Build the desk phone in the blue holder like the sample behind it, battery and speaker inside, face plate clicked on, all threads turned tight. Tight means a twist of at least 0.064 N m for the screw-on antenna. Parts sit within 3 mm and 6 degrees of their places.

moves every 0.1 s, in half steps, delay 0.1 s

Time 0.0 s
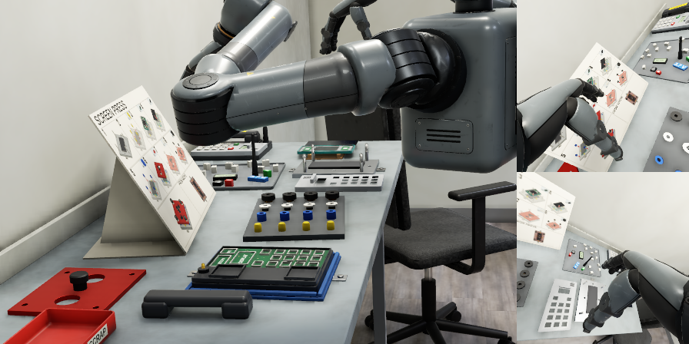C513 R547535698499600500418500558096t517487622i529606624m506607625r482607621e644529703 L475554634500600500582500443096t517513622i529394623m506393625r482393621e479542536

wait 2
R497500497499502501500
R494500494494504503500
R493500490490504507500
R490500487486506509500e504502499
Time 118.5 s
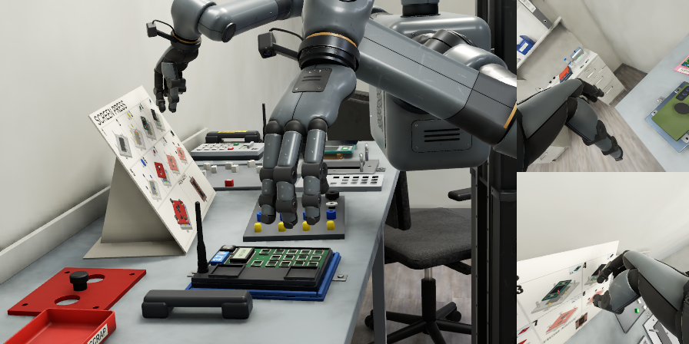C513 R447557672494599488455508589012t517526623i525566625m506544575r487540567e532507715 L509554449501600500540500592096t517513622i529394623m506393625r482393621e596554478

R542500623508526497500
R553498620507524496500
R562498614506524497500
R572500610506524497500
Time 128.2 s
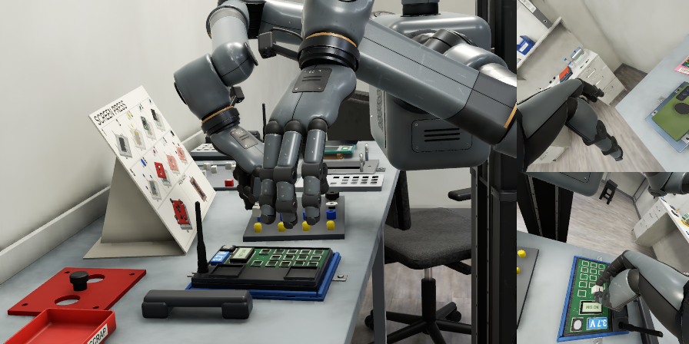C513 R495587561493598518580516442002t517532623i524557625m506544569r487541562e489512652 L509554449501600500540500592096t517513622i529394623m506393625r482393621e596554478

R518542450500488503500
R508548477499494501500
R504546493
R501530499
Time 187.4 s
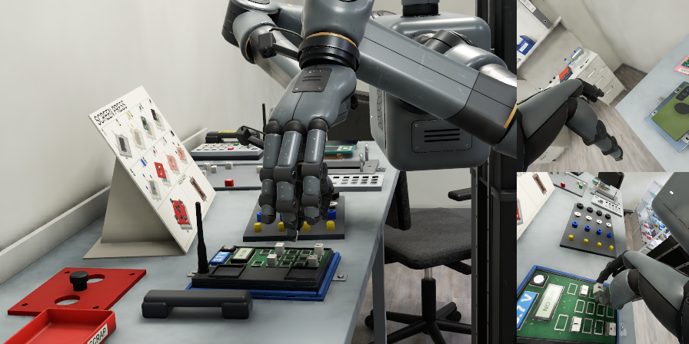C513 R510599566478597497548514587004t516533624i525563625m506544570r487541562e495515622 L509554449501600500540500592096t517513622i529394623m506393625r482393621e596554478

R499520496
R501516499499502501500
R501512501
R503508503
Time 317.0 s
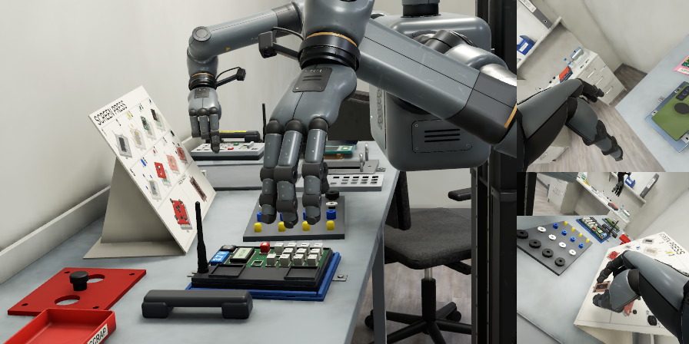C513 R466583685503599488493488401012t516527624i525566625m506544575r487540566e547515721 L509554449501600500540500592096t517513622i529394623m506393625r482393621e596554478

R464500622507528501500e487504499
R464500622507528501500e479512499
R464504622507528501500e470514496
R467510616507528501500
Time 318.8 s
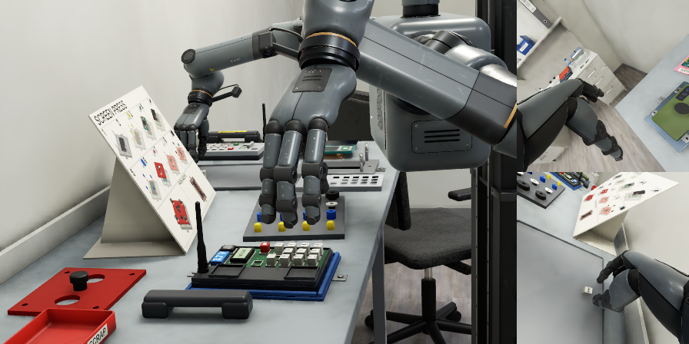C513 R451600737498600496453496412012t516527624i525566625m506544575r487540566e531527719 L509554449501600500540500592096t517513622i529394623m506393625r482393621e596554478

R510528490
R511530491
R507524496
R503522497
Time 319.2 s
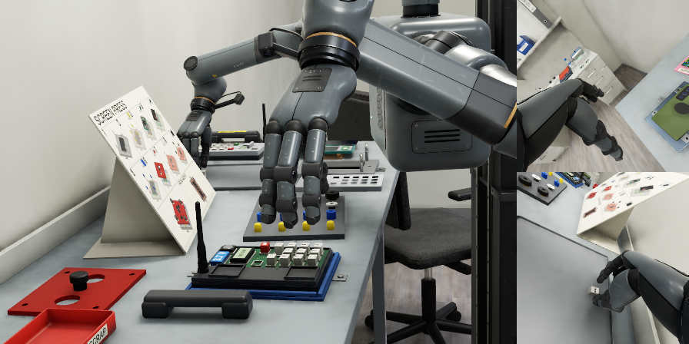C513 R453605736498600496453496412012t516527624i525566625m506544575r487540566e532528719 L509554449501600500540500592096t517513622i529394623m506393625r482393621e596554478

R500520497
R500512500
hold
hold
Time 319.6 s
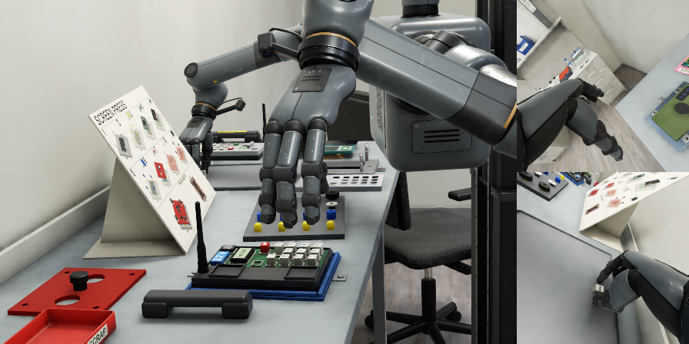C513 R453608735498600496453496412012t516527624i525566625m506544575r487540566e532530719 L509554449501600500540500592096t517513622i529394623m506393625r482393621e596554478

Rt501506500i500496500
Rt500508500i499494500
hold
Rt500507500i499494500
Rt500506500i499494500
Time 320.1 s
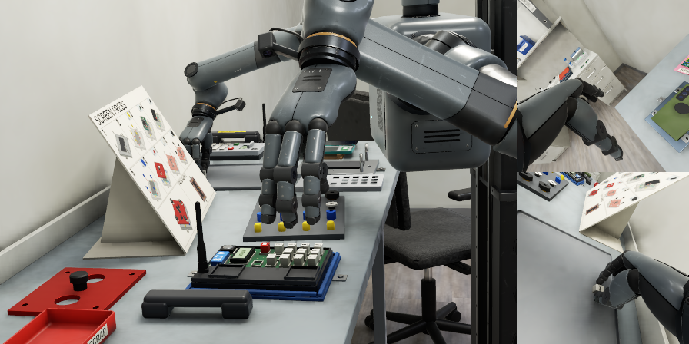C513 R453608735498600496453496412003t517533624i525561625m506544575r487540566e532530719 L509554449501600500540500592096t517513622i529394623m506393625r482393621e596554478

Rt501503499i500497499
Rt501505498i500495498m500500498r500500499
Rm500500497r500500497
hold
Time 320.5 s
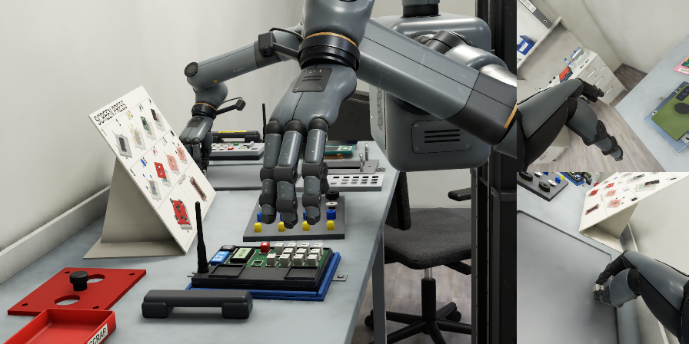C513 R453608735498600496453496412000t516534624i525559625m506544574r487540566e532530719 L509554449501600500540500592096t517513622i529394623m506393625r482393621e596554478

Rm500500497r500500497
hold
R500496500
R500480500m500500498r500501499
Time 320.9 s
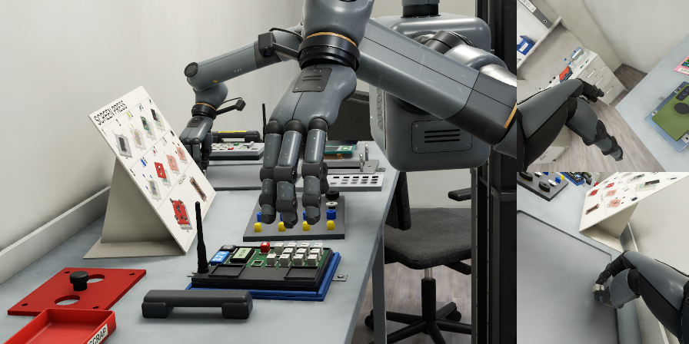C513 R453608735498600496453496412000t516535624i525559625m506544570r487540562e532530719 L509554449501600500540500592096t517513622i529394623m506393625r482393621e596554478

R500460500
R500438500
R501418496
R505406474500494500500
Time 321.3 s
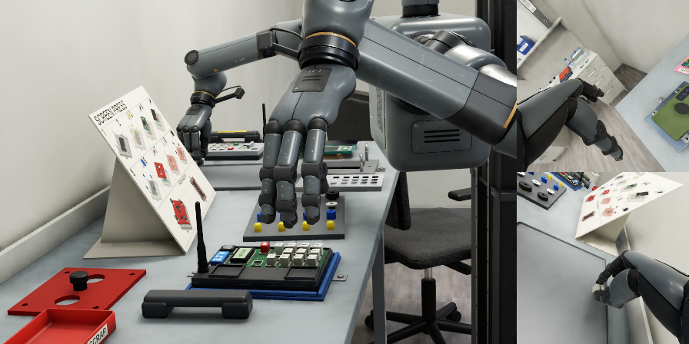C513 R453598735498600496454496412000t516535624i525559625m506544569r487541562e534526720 L509554449501600500540500592096t517513622i529394623m506393625r482393621e596554478

R512408448499486499500
R522436415494478497500
R527468389493474496500e533470501
R532490377493470496500
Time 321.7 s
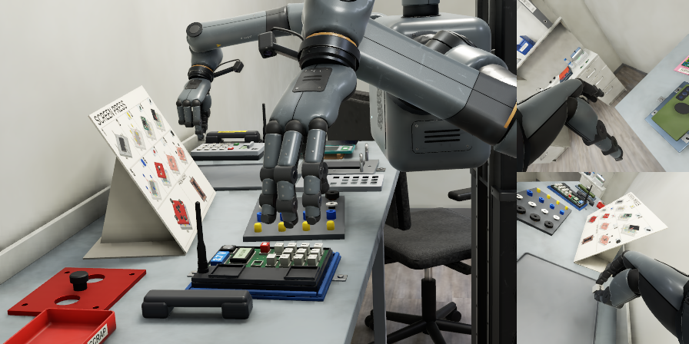C513 R457582722500600494464494407000t516535624i525559625m506544569r487541562e542518721 L509554449501600500540500592096t517513622i529394623m506393625r482393621e596554478

R533498375493468496500
R532500377496470496500
R532500377494470494500
R532500377494470494500
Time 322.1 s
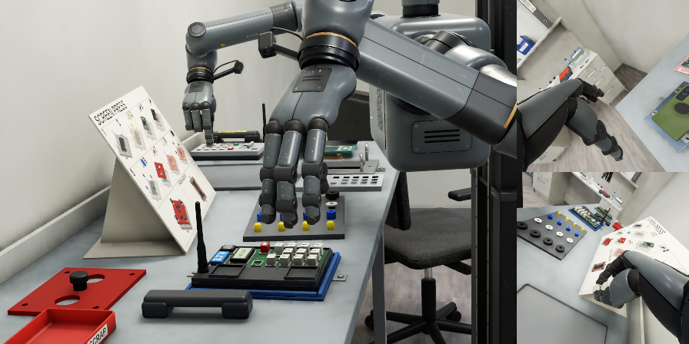C513 R464581695504600492486492401000t516535624i525559625m506544569r487541562e546515721 L509554449501600500540500592096t517513622i529394623m506393625r482393621e596554478

R530500375493470496500
R530500375494468494500
R530500375494468494500e459504490
R530500375496470496500e453504488
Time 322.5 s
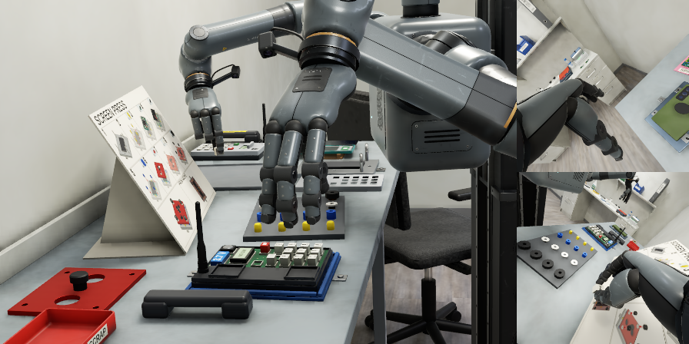C513 R471581668510599490509489401000t516535624i525559625m506544569r487541562e543516721 L509554449501600500540500592096t517513622i529394623m506393625r482393621e596554478

R532500377496470496500e446508483
R532500377497470494500e433514476
R530500375497470494500e426516469
R530500375497470494500e420518461
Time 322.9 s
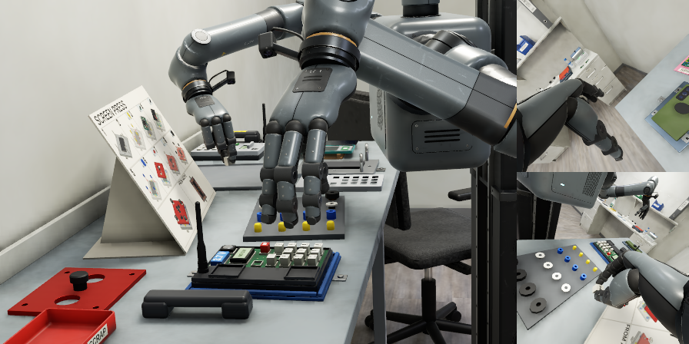C513 R478581641516598491530486406000t516535624i525559625m506544569r487541562e531517717 L509553449501600500540500592096t517513622i529394623m506393625r482393621e596554478

R530500375497470494500e416520451
R530500375497472494500e413520440
R530500375497472494500e413518426
R532500377497470494500e416520414
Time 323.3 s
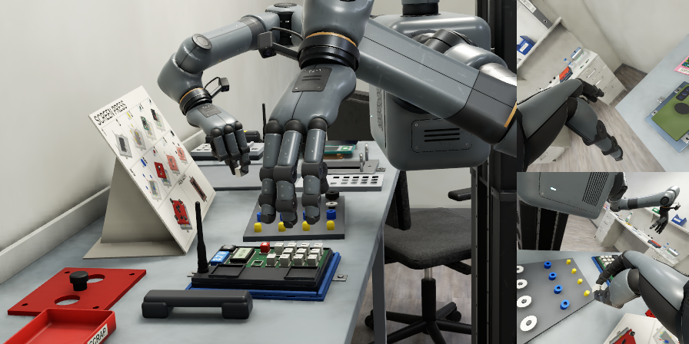C513 R484582614523597494549483415000t516535624i525559625m506544569r487541562e513521706 L509553449501600500540500592096t517513622i529394623m506393625r482393621e596554478

R532500377499470493500e420522402
R530498375500470494500e427518389
R532502374500470494500e437520376
R530504375499470496500e449522369
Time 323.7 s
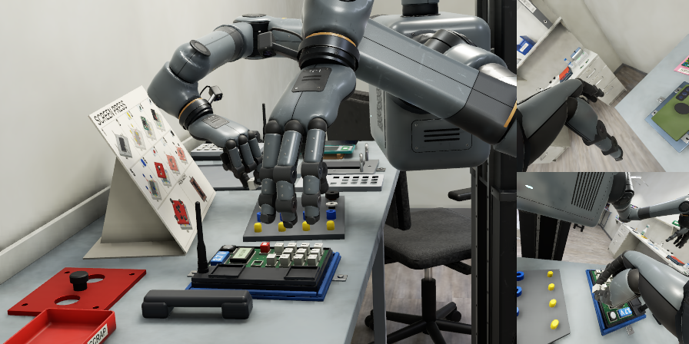C513 R491581588528596500567481428000t516535624i525559625m506544569r487541562e495525685 L509554449501600499540500592096t517513622i529394623m506393625r482393621e596554478

R530510378499472496500e462524365
R526522402499478496500e479524387
R519540429500482497500
R512550456499488499500
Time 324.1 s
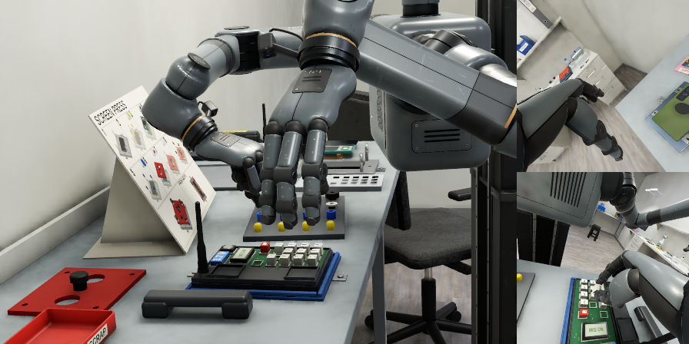C513 R497585564531595506578478442000t516535624i525559625m506544569r487541562e487530658 L509554449501600500540500592096t517513622i529394623m506393625r482393621e596554478

R507554473499494499500
R503554489
R501548496
R501528499e501510496
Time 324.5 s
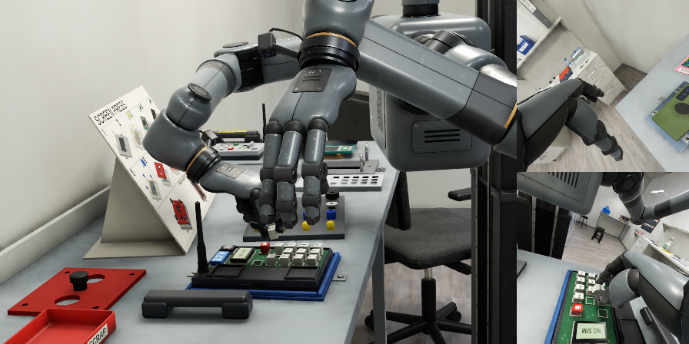C513 R499596559532594507581477446000t516535624i525559625m506544569r487541562e487538648 L509554449501600500540500592096t517513622i529394623m506393625r482393621e596554478

Re500496500
hold
hold
hold
hold
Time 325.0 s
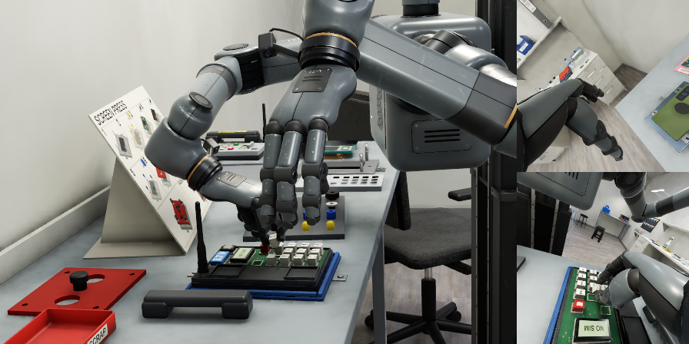C513 R499599559532595507581477446000t516535624i525559625m506544569r487541562e487539647 L509554449501600500540500592096t517513622i529394623m506393625r482393621e596554478

R500510506499504499500
R500520508499508496500
R500520508499508496500
R500516503500506497500
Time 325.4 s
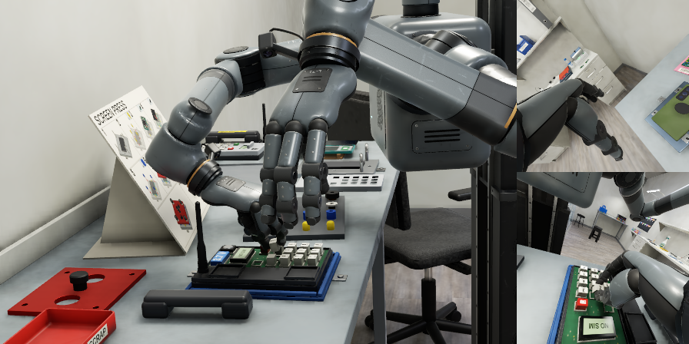C513 R499601560534594505578475443000t516535624i525559625m506544569r487541562e487540649 L509554449501600500540500592096t517513622i529394623m506393625r482393621e596554478

R499512499
R499508496
R500506497
R499504499
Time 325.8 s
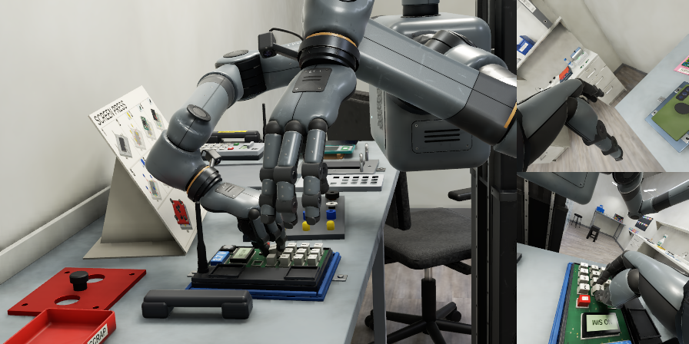C513 R498604560535594505577475441000t516535624i525559625m506544569r487541562e488542649 L509554449501600500540500592096t517513622i529394623m506393625r482393621e596554478

hold
R497500500
R496500499
hold
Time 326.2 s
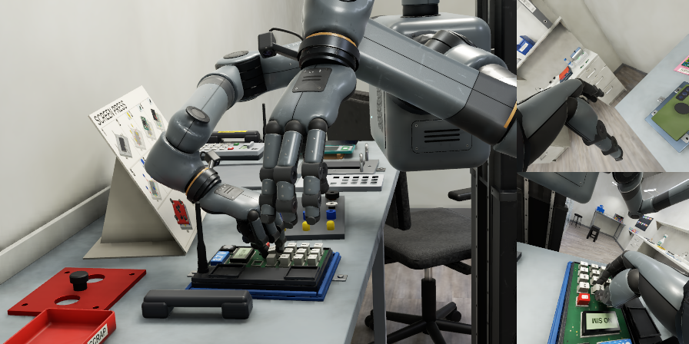C513 R498604560535594505577474441000t516535624i525559625m506544569r487541562e488543649 L509554449501600500540500592096t517513622i529394623m506393625r482393621e596554478

hold
hold
hold
R500500503493502501500
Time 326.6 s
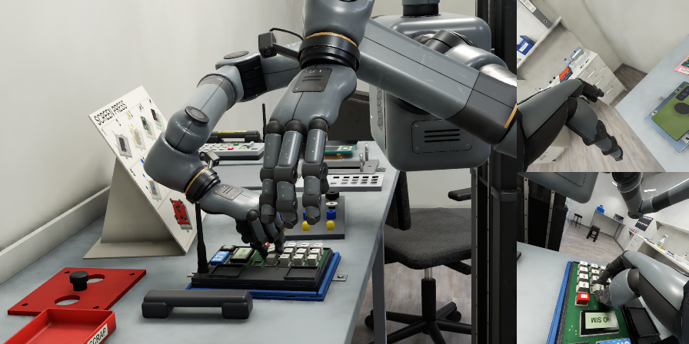C513 R498604559535594505577474441000t516535624i525559625m506544569r487541562e488543648 L509554449501600500540500592096t517513622i529394623m506393625r482393621e596554478

R501500504484502504500
R501500507482502504500
R500500506484502504500t501503499i499496498
R499500504t501501500i500499500e500498514
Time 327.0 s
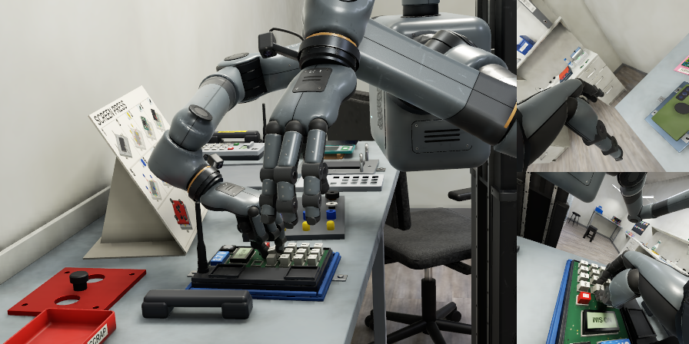C513 R498604560532595495577471443000t516535624i525559625m506544569r487541562e488544653 L509554449501600500540500592096t517513622i529394623m506393625r482393621e596554478

R499500501497500500500t500499500i500501500e500496506
R499500501t500499500i500501500e500498503
R497500503t500498500i500502500e500498503
Rt500497500i500502500
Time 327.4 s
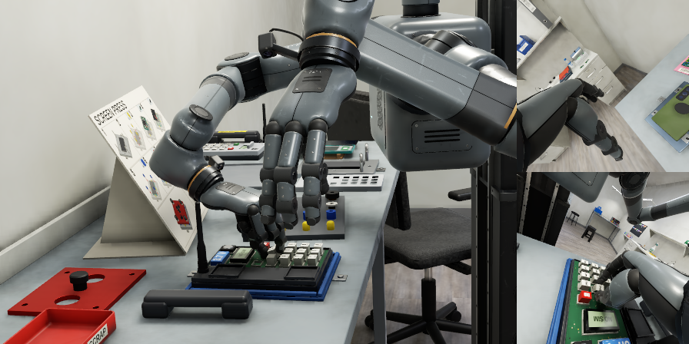C513 R498604560532595492577470444002t516534624i525561625m506544569r487541562e488544655 L509554449501600500540500592096t517513622i529394623m506393625r482393621e596554478

Rt500496500i500504500
Ri500502500m500500502r500500502
Rm500500504r500499503
Ri500499500m500500504r500499503
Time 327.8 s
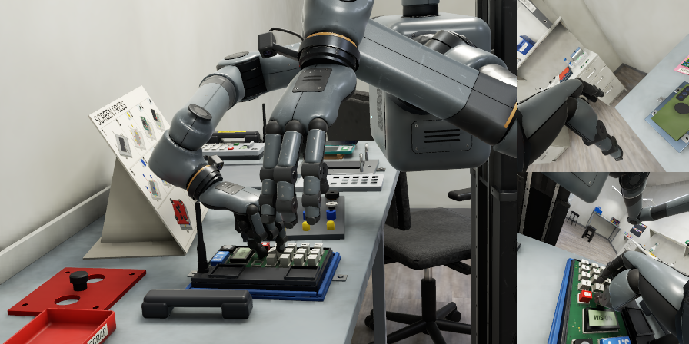C513 R497604561532595492577470444007t516530624i525564625m506544570r487541563e488544655 L509554449501600500540500592096t517513622i529394623m506393625r482393621e596554478

hold
hold
hold
hold
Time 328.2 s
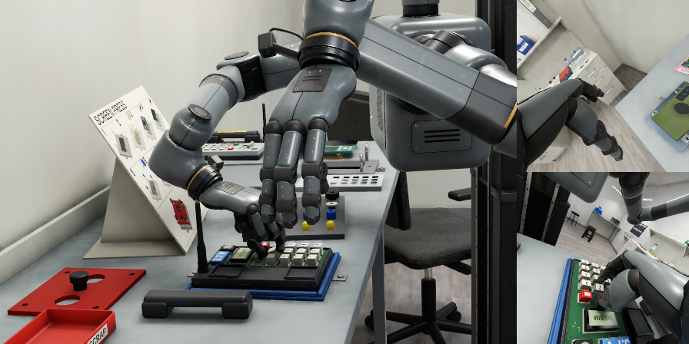C513 R497604561532595492577470444007t516530624i525563625m506544573r487540565e488544655 L509554449501600500540500592096t517513622i529394623m506393625r482393621e596554478

hold
R497488500
R494478500
R496482501t501500500m500500501r500500501
hold
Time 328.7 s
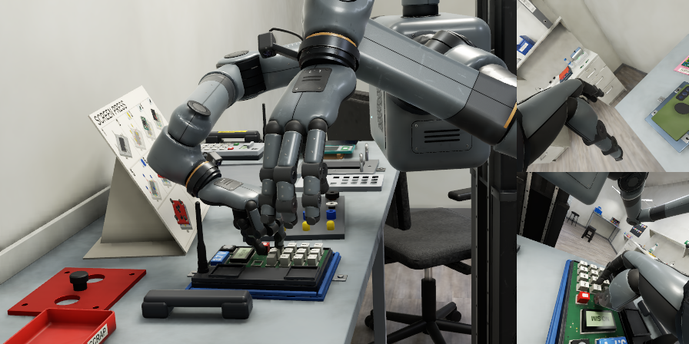C513 R497602560532595492577470444007t516530624i525563625m506544573r487540565e488543656 L509554449501600500540500592096t517513622i529394623m506393625r482393621e596554478

Rm500500502r500500501
Rr500500501
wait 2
R500474503t500496500i501504500
R500448514499502501500t500495500i501505500
